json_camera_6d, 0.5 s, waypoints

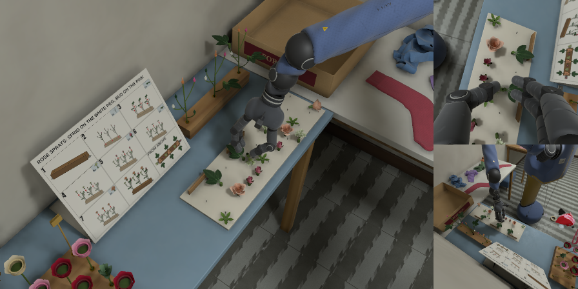R 92 10 1376, -31 73 61, -87 -48 13, 21, tips 0 -22 176, 15 21 178, -15 21 178. Base. Camera 1183, 0 -62 -78
{"arm": {"position": [0.092, 0.010, 1.376], "rotation": [-0.386, 0.492, -0.780, -0.868, -0.481, 0.126], "gripper": 0.021, "thumb": [0.000, -0.022, 0.176], "index": [0.015, 0.021, 0.178], "middle": [-0.015, 0.021, 0.178]}, "base": [0.000, 0.000, 0.000]}

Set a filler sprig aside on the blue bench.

{"arm": {"position": [0.090, 0.023, 1.400], "rotation": [-0.386, 0.492, -0.780, -0.867, -0.482, 0.126], "gripper": 0.021, "thumb": [0.000, -0.022, 0.176], "index": [0.015, 0.021, 0.178], "middle": [-0.015, 0.022, 0.177]}, "base": [0.000, 0.000, -0.001]}
